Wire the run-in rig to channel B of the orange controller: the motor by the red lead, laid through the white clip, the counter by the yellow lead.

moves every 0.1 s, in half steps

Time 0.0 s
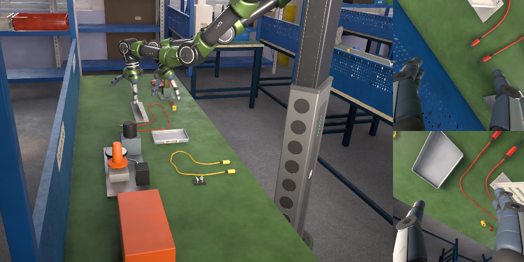C524 R467648685500600500414500551126t500425646i512574647m488574647e535569694 L415645681459588524576548455126t500575645i512426647m488426647e499582631

R504498501t500501500i500499500m500499500 L504498501t500499500i500501500m500501500
Rt500509500i500491500m500491500 L502498490500502500500t500491500i500509500m500509500
Rt500512500i500488500m500488500 L498498473498506500500t500488500i500512500m500512500
R499494508508498499500t500511500i500489500m500489500 L491500440496512497500t500489500i500511500m500511500
R490492523523496497500t500510499i500490499m500490499 L485502404495522495500t500489500i500511500m500511500
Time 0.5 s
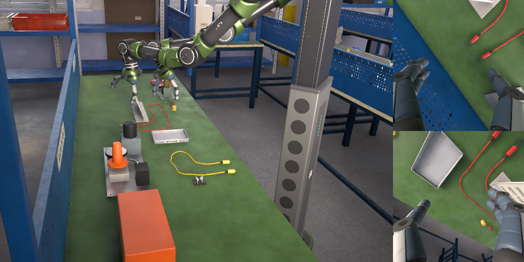C524 R466648686501600502414500551107t500437646i512561647m488561647e535569693 L414645676460588525574547452108t500563646i512438647m488438647e499582629

R478482551532488501500t500511500i500489500m500489500 L491506377493534493500t500489500i500511500m500511500
R460472585537480510500t500511500i500489500m500489500 L503508365491548491500t500489500i500511500m500511500
R456468598529474523500t500512500i500488500m500488500 L520510384489552490500t500489500i500511500m500511500
R461470595517474533500t500511500i500489500m500489500 L533510418489548492500t500489500i500511500m500511500
R473474581506474537500t500511500i500489500m500489500 L540508454491542494500t500489500i500511500m500511500
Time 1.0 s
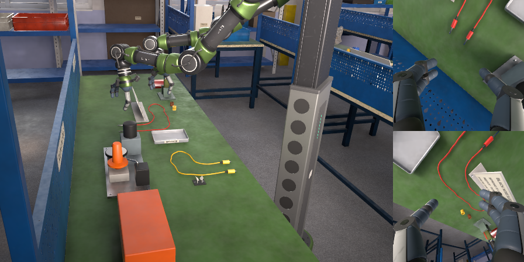C524 R458643701489598519409482538074t500454646i512545647m488545647e532564694 L415647655474592530559540430076t500547646i512454647m488454647e500587619

R481478572500476540500t500501500i500499500m500499500 L543508474490538496500t500494500i500505500m500505500
R482478566497476542500t500512499i500491499m500491499 L544508481492536497500t500490499i500508499m500508499
R479476568498466536500t500504500i500496500m500496500 L559514487490546496500t500497500i500503500m500503500
R473468579500450528500t500505500i500495500m500495500 L586520495486562496500t500490498i500508499m500508499
R485464572503432523500t500511498i500491499m500491499 L615526504478576497500t500477494i500519497m500519497
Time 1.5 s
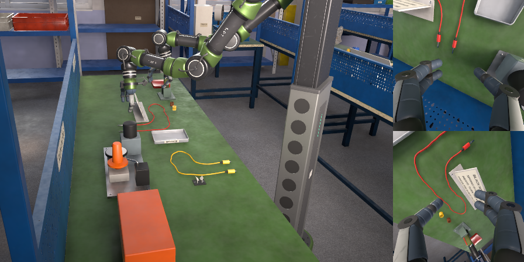C524 R452639714463592512410461518059t500462646i512538647m488538647e543578700 L426650652485594530535534413056t500536645i512463646m488463646e507592617

R507466556507418521500t500500499i500499500m500499500 L638528510470582497500t500501500i500501500m500501500
R547478524508410524500t500499500 L650528512466582499500
R582486491507406521500 L659528509464580500500t500513503
R615498463507408517500t500497501 L663528507467576503500
R636506445506412513500 L665530506471572506500
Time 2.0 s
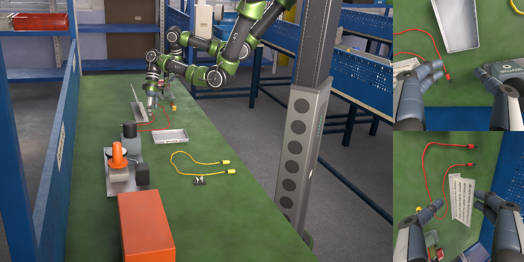C524 R463635716450586489421450465057t500462645i512537647m488537647e558590702 L455655653497599513485513402057t500538646i512463646m488463646e528601615

R653516439507420507500 L662532501476566508500
R661520442508430503500 L657532494481558507500
R668524451511440498500 L634528487485546506500
R670524464513448494500 L605522486491532505500
R671524478516456488500 L569514487495520503500
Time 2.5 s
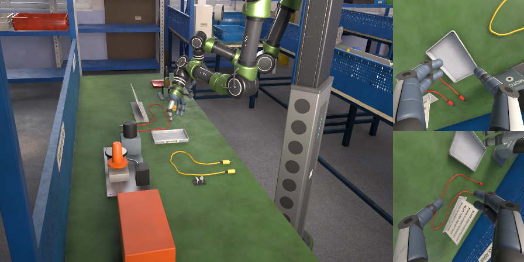C524 R494640706458587474444452432058t500462646i512537647m488537647e587603697 L481661652495600503453501412058t500538646i512463646m488463646e549606603

R673524493521464485500
R671522509525472484500 L517504497
R665520520527478482500
R642514524527484482500
R612510524523490485500
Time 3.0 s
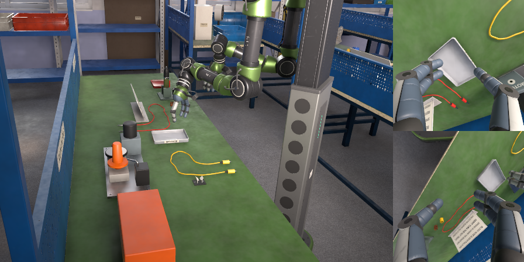C524 R524644708472594482453470417058t500462646i512537647m488537647e613606693 L484662651495600503451500413058t500538646i512463646m488463646e552606600

R574504516516494490500
hold
R518500503
R506500501502500498500
hold
